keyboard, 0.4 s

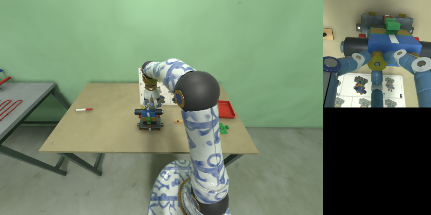R -55 526 479, -1 100 0, -89 -1 45, 22, tips 0 -19 146, 16 10 146, -17 10 146. Base. Head 0 48. Camera 732, 0 74 67, 100 0 0

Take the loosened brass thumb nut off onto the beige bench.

> q46 x15 index 0 -1 0 middle 1 1 0
